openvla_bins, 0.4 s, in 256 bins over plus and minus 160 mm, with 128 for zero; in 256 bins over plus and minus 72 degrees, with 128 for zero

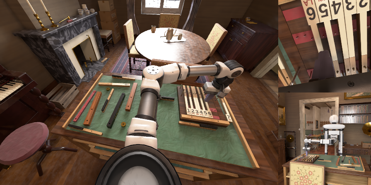R 419 44 625, 1 67 74, -98 -13 13, 0. Base. Head -1 47. Camera 573, 0 -68 -74

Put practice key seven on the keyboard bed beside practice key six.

104 73 177 128 130 130 0 128 128 128 128 128
